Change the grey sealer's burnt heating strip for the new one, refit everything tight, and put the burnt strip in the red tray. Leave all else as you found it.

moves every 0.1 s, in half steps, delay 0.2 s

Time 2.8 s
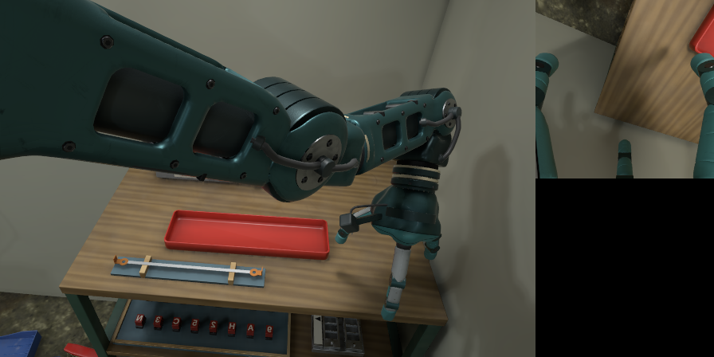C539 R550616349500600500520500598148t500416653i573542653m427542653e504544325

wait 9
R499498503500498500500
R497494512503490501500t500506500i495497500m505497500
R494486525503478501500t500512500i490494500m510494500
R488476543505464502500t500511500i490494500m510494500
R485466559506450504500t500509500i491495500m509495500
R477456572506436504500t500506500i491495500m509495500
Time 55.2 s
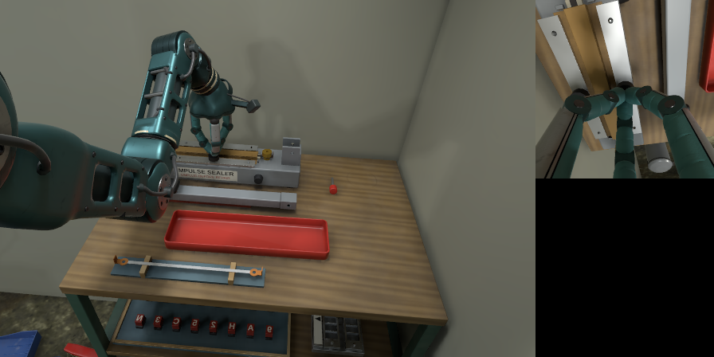C539 R473618428499600500422499438000t500493653i507504653m494503653e453586357

R502514504499598498500
R500534500499548498500t500505498i495497498m507496497
R499538498500486500500
R499536498498426501500t500508497i492495496m509495496
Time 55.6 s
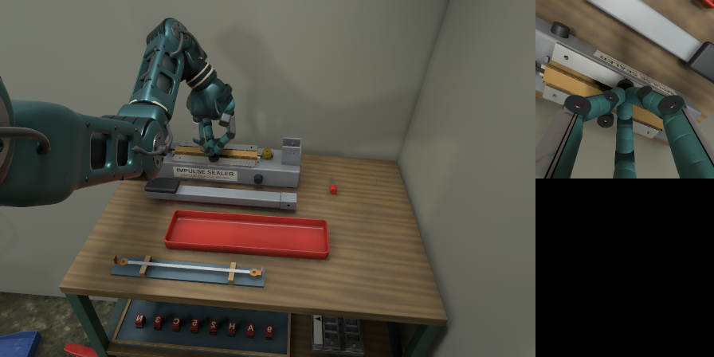C539 R473618429500600500401500516000t500493653i507504653m494503653e452575367

R499536498496388502500m509495495
R499536498496376500500
R501536497496374500500
R501536497497372499500
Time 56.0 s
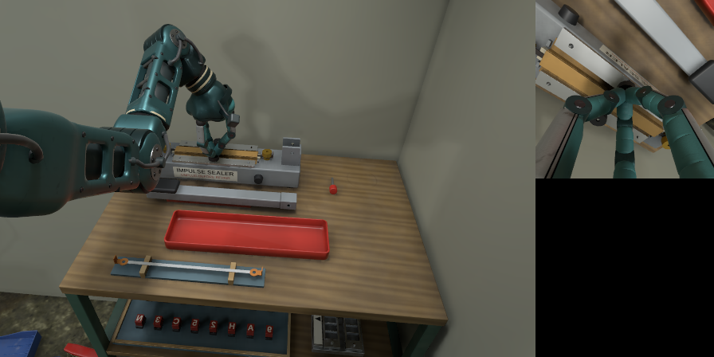C539 R473619429500600502402500478000t500493653i507504653m494503653e452581362

R503524497497400499500
R503502497498448501500
R504490498498510501500
R502490499500570500500
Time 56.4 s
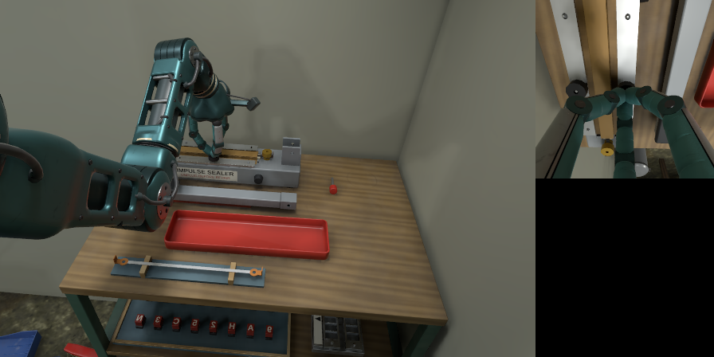C539 R472619429500600501450501414000t500493653i507504653m494504653e455589354

R497492499500608500500
R496496500500620500500
R499498503502622499500
R502500504499624498500
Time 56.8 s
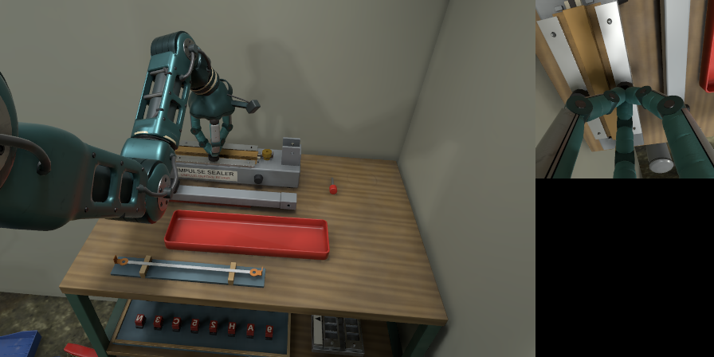C539 R473618428499600500421499438000t500493654i507504653m494504653e453586357

R502512504499596498500
R501532502499550498500t500505497i495497497m507496496
R499540498500488500500
R499536498501426502500t500506497i493496496m508495496
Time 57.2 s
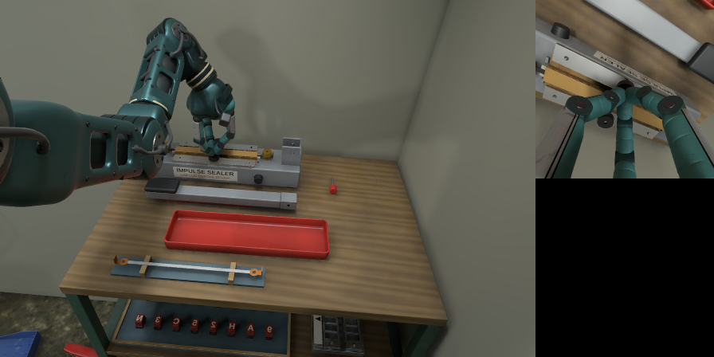C539 R473618429500600500401500516000t500493654i507504653m494504653e452575367

R499536498496388502500t500507497i492495496m510494495
R499536498496374500500
R499536498496372500500
R501536497497374499500
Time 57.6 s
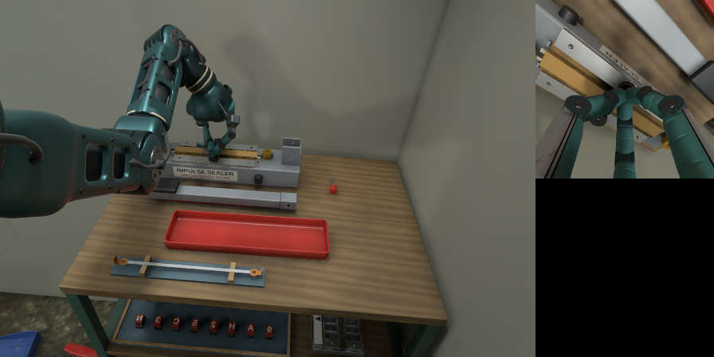C539 R473619429500600502402500479000t500493653i507504652m494504653e452581362

R501524497497400499500
R504502498497448499500
R504490498498510501500
R502490499500570500500
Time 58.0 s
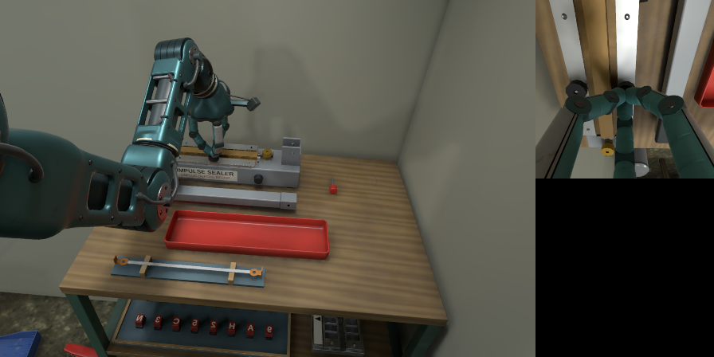C539 R472619429500600501449501414000t500493653i507504653m494503653e455589354

R497492499500606500500
R497496499500620500500
R499498503502624499500
R500500504502624499500
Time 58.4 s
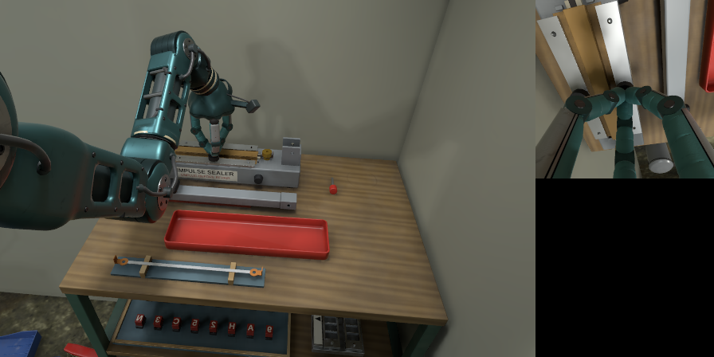C539 R473618428499600499422499438000t500493653i507504653m494504653e453586357

R502512504499596498500
R503532501499550498500
R500538500500488500500t500505497i495497497m507496496
R499536498498426501500t500507496i492495495m509495495
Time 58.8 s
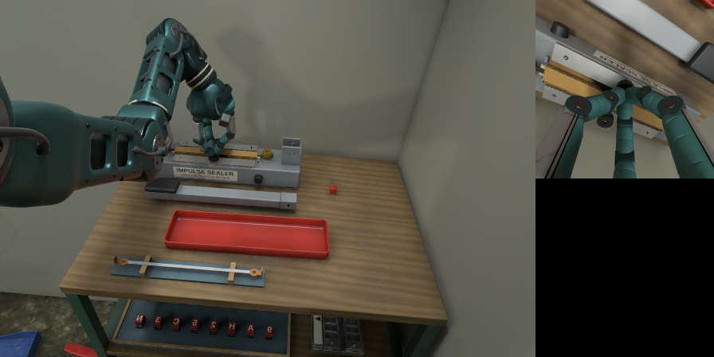C539 R473618429500600500401500516000t500493653i507504653m494504653e452575367

R499536498496388502500
R499536498496376500500
R501536497497372499500
R501536497497374499500
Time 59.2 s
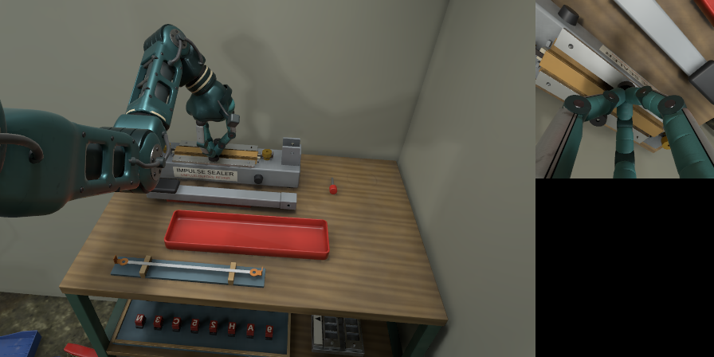C539 R473619429500600501402500479000t500493652i507504652m494503653e452581362

R503522497497400499500
R504500498497448499500
R504490498498510501500
R502490499500570500500
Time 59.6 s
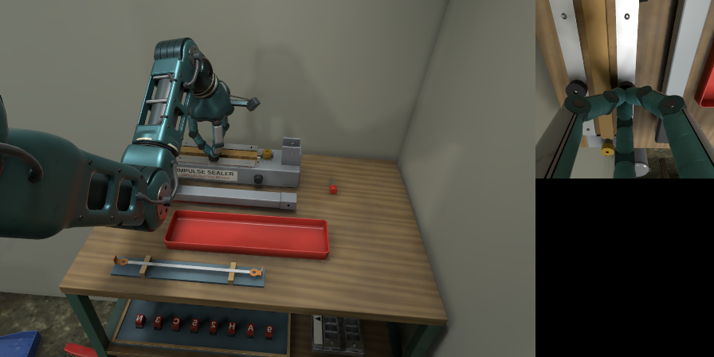C539 R472619429500600501450501414000t500493652i507504652m494503652e455589354

R497492499500608500500t500508497
R496494500502620499500
R499498503502624499500
R502500504500622500500
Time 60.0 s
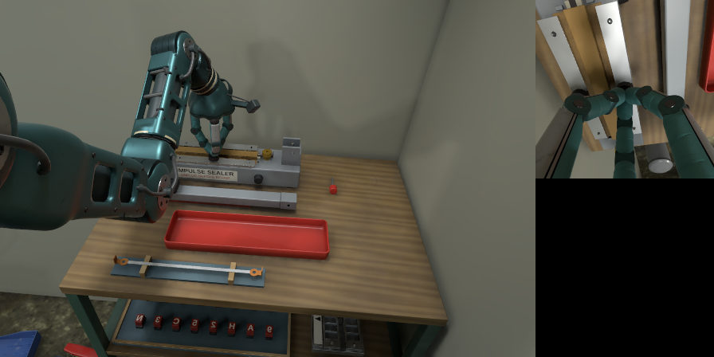C539 R473618428499600499421499438000t500493653i507504652m494504653e453586357

R502512504499596498500
R501534502499550498500t500505497i495497497m507496496
R499540498500488500500
R499536498499426503500t500506497i493496496m508495496
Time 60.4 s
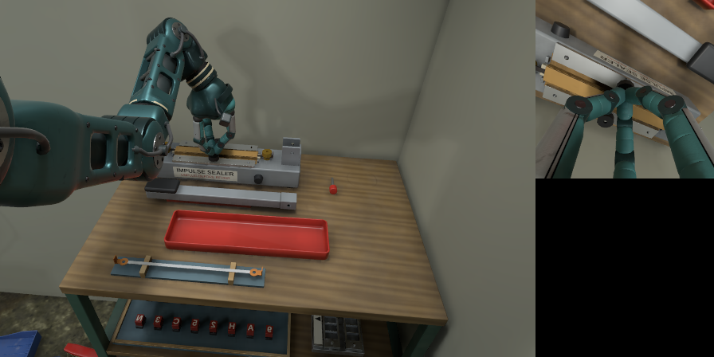C539 R473618429500600500401500516000t500493653i507504653m494504653e452575367

R499536498496388502500t500507497i492495496m510494495
R499536498496374500500
R499536498497374499500
R501536497497372499500
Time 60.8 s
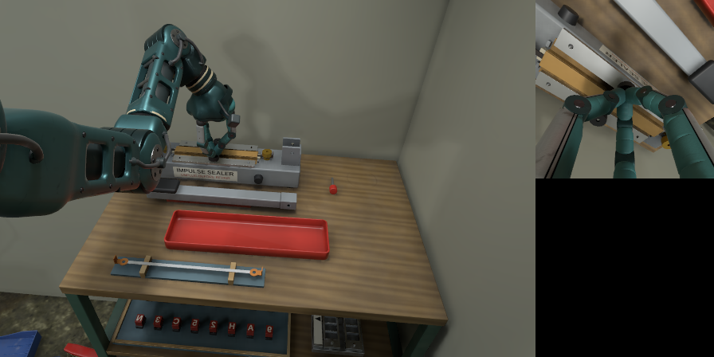C539 R473619429500600502402500479000t500493652i507504652m494504653e452581362

R501524497497400499500
R504502498497448499500
R504490498498510501500
R502490499500570500500
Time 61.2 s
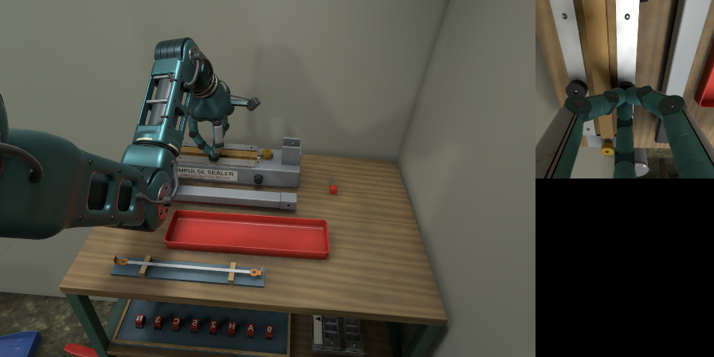C539 R472619429500600501450501414000t500493653i507504652m494503653e455589354

R499492498500606500500
R497496499500620500500
R499498503502624499500
R500500504501624497500
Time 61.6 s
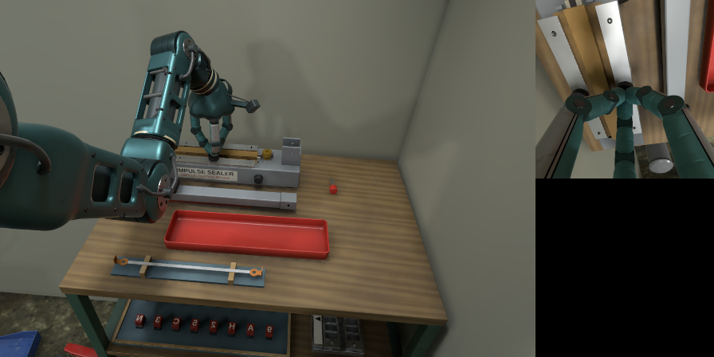C539 R473618428499600499422499438000t500493653i507504653m494504653e453586357

R502500504499596498500
R501498502499550498500t500505497i495497497m507496496
R502498499500514500500
Rm506496496
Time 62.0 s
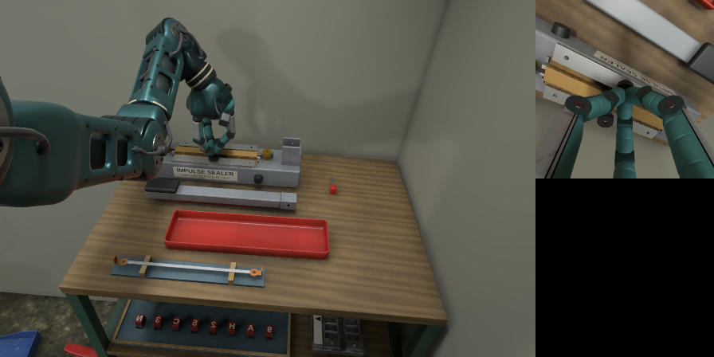C539 R473617429500600500401500515000t500493653i507504653m494504653e451575367

Ri495497497
R498514501
R498536501t500505498
R498540501500474500500m506497497
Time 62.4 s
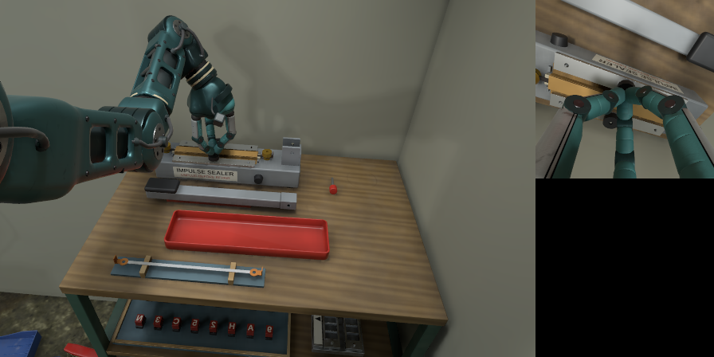C539 R473617428500600500402500522000t500492653i507504653m494504653e452574368

R500536500501426502500t500506497i493496496m507496496
R498536501496390502500t500507497i492496496m509495496
R500536500496376500500
R499536498497374499500t500507497m510494496
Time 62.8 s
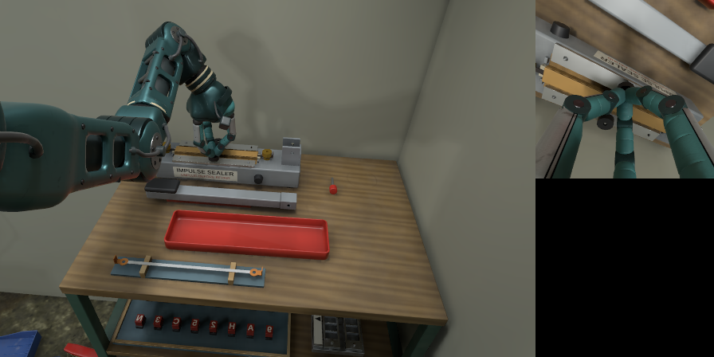C539 R473619428500600502400500499000t500493652i507504652m494504653e452578365

R501536497497374499500
R502524499497402499500
R502500499496450500500
R504490498496510502500
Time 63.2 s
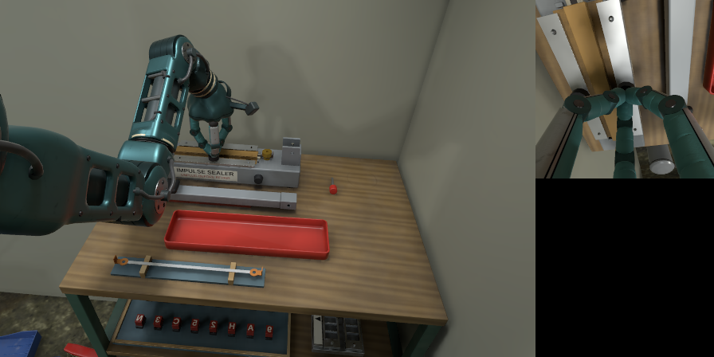C539 R472619429500600502437501422000t500493652i507504652m494503652e454588355

R502490499498570501500
R499492498500608500500
R497494499501622497500
R498498501501624497500
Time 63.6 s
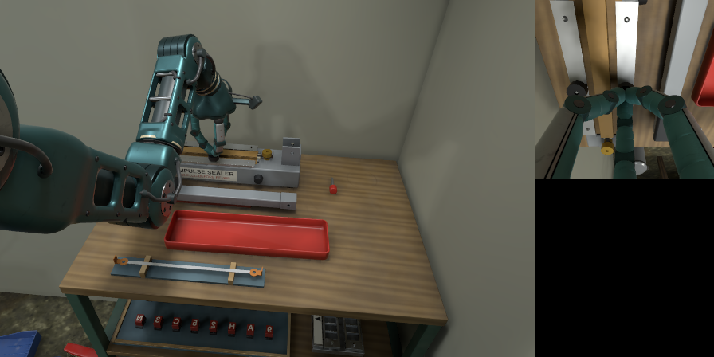C539 R473618429499600499437499423000t500493653i507504653m494503654e455588356

R500502504500624500500
R502514504500596500500
R503532501499548498500t500506498i495497497m507496496
R499538498500488500500
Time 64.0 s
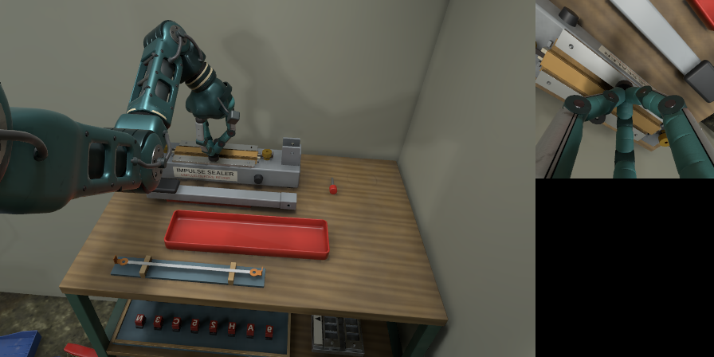C539 R472618428499600500400499500000t500493653i507504653m494503654e452578365

R499536498498428501500t500507497i493496496m508496496
R499538498496388502500t500507497i492495496m509495495
R499538498496374500500
R498536496496374500500
